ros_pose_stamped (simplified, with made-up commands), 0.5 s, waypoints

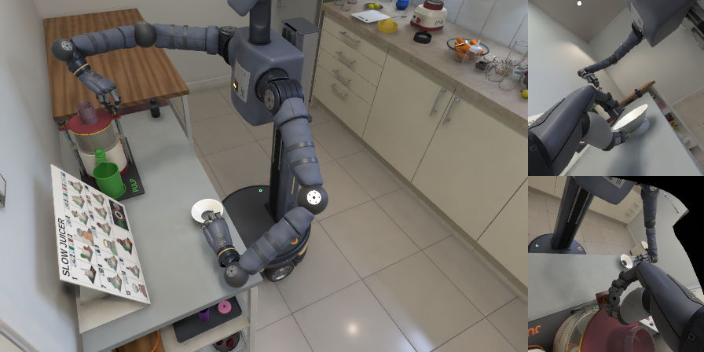R 566 -146 1026, 0 5 -100, -72 70 4, 18, tips 14 28 124, 23 60 126, 7 62 125, -10 43 55, -22 42 51. L 364 340 803, 0 -81 -59, 0 59 -81, 30, tips 15 -24 124, 23 -69 126, 6 -69 125, -10 -40 66, -21 -39 60. Base. Camera 560 1033 1718, -34 -63 -69, -90 44 4
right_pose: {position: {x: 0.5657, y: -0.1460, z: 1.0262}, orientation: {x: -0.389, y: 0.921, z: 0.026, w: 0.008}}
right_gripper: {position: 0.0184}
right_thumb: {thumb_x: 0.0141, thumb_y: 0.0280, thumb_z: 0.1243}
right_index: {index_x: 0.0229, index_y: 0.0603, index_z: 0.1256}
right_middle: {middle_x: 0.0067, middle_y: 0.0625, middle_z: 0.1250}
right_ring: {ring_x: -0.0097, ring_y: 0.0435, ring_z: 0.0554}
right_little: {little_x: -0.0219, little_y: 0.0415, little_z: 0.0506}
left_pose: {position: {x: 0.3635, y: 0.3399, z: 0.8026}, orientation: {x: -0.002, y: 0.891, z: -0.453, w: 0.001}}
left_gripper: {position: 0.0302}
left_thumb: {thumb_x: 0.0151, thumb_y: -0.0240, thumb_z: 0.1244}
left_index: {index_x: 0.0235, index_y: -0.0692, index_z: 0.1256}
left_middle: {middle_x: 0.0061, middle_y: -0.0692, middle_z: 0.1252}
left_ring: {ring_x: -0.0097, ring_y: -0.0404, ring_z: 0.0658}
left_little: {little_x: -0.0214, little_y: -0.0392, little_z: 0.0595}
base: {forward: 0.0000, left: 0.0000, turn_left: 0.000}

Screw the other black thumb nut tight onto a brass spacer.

right_pose: {position: {x: 0.5620, y: -0.1463, z: 1.0306}, orientation: {x: -0.389, y: 0.921, z: 0.026, w: 0.009}}
right_gripper: {position: 0.0032}
right_thumb: {thumb_x: 0.0162, thumb_y: 0.0453, thumb_z: 0.1193}
right_index: {index_x: 0.0208, index_y: 0.0472, index_z: 0.1210}
right_middle: {middle_x: 0.0068, middle_y: 0.0572, middle_z: 0.1230}
right_ring: {ring_x: -0.0098, ring_y: 0.0437, ring_z: 0.0552}
right_little: {little_x: -0.0215, little_y: 0.0415, little_z: 0.0507}
left_pose: {position: {x: 0.3635, y: 0.3398, z: 0.8027}, orientation: {x: -0.002, y: 0.891, z: -0.453, w: 0.000}}
left_gripper: {position: 0.0298}
left_thumb: {thumb_x: 0.0151, thumb_y: -0.0241, thumb_z: 0.1239}
left_middle: {middle_x: 0.0059, middle_y: -0.0696, middle_z: 0.1254}
left_ring: {ring_x: -0.0097, ring_y: -0.0405, ring_z: 0.0659}
left_little: {little_x: -0.0211, little_y: -0.0389, little_z: 0.0603}
